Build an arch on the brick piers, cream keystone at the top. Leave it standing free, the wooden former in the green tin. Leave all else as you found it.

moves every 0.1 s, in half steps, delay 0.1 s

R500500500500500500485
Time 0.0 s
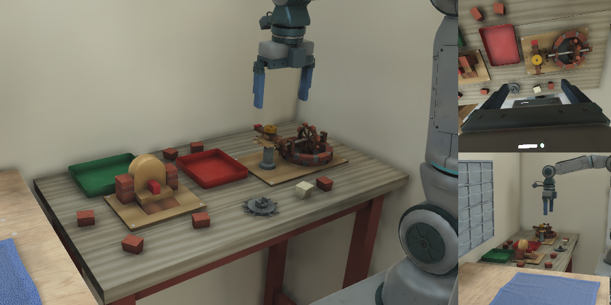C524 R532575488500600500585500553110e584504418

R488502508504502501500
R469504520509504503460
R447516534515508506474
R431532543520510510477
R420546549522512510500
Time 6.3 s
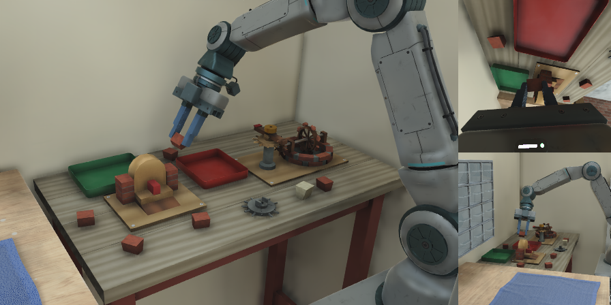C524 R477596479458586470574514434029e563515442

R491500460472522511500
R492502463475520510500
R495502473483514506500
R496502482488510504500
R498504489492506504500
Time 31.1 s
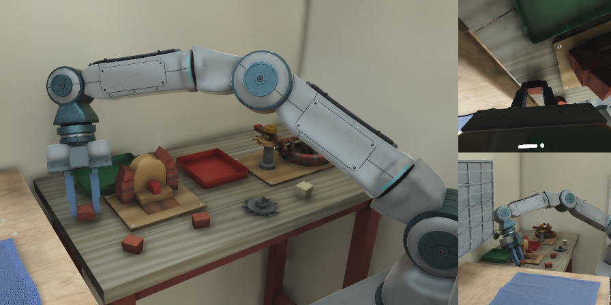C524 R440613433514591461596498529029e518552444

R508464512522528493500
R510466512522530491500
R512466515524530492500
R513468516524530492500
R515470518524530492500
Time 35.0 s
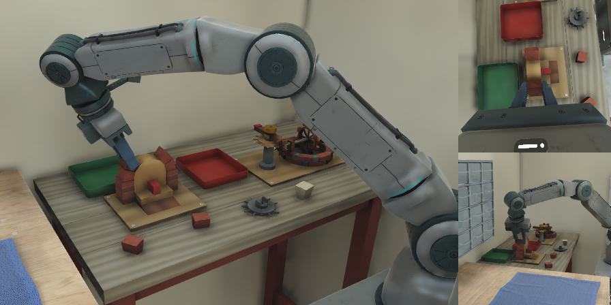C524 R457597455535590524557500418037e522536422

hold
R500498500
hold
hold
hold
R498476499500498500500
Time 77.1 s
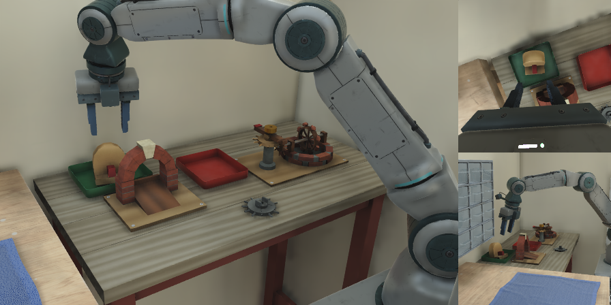C524 R444587468491597523594500535049e532527427

done
